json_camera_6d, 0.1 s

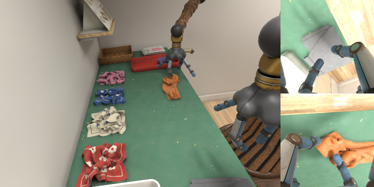R 245 -149 1316, 3 89 46, -69 36 -63, 51, tips 0 -35 179, 146 0 158, 0 35 179, -144 0 159. L 301 131 502, 10 84 52, 94 -25 21, 35, tips 0 27 179, 146 0 157, 0 -27 179, -146 0 158. Base. Camera 644, -10 -84 -52
{"right": {"position": [0.245, -0.149, 1.316], "rotation": [0.724, 0.298, -0.622, -0.689, 0.357, -0.631], "gripper": 0.051, "thumb": [0.000, -0.035, 0.179], "index": [0.146, 0.000, 0.158], "middle": [0.000, 0.035, 0.179], "ring": [-0.144, 0.000, 0.159]}, "left": {"position": [0.301, 0.131, 0.502], "rotation": [-0.311, -0.474, 0.824, 0.945, -0.248, 0.214], "gripper": 0.035, "thumb": [0.000, 0.027, 0.179], "index": [0.146, 0.000, 0.157], "middle": [0.000, -0.027, 0.179], "ring": [-0.146, 0.000, 0.158]}, "base": [0.000, 0.000, 0.000]}

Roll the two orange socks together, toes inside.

{"right": {"position": [0.246, -0.137, 1.324], "rotation": [0.725, 0.299, -0.621, -0.688, 0.356, -0.632], "gripper": 0.050, "thumb": [0.000, -0.035, 0.179], "index": [0.146, 0.000, 0.158], "middle": [0.000, 0.035, 0.179], "ring": [-0.146, 0.000, 0.158]}, "left": {"position": [0.301, 0.131, 0.502], "rotation": [-0.311, -0.474, 0.824, 0.945, -0.248, 0.214], "gripper": 0.035, "thumb": [0.000, 0.027, 0.179], "index": [0.146, 0.000, 0.158], "middle": [0.000, -0.027, 0.179], "ring": [-0.146, 0.000, 0.158]}, "base": [0.000, 0.000, 0.000]}
